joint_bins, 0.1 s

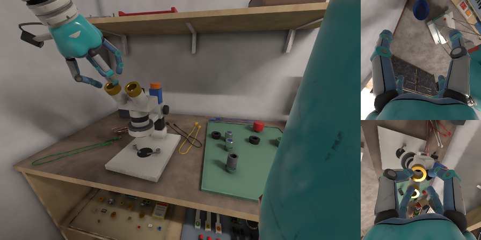R joints 106 46 -97 101 -95 99 -9, 489 -240 305, 23 -54 -81, -22 -84 50, 44, tips 0 -29 122, 28 0 123, 0 29 122, -28 0 123. L joints 99 76 -57 103 -60 116 -16, 374 303 485, -5 0 -100, 28 -96 -2, 126, tips 0 73 123, 73 0 123, 0 -73 123, -73 0 123. Torso joints 534. Base. Head -53 24. Camera 132 -73 342, 55 -73 -41, -80 -61 0

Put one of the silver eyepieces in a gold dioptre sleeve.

130 142 131 137 132 128 125 79 128 128 128 128 128 128 128 128 128 128 128 128 128 128 128 128 128 128 128 255 128 128 128 128 128 128 128 128 128 128 128 128 128 128 128 128 128 128
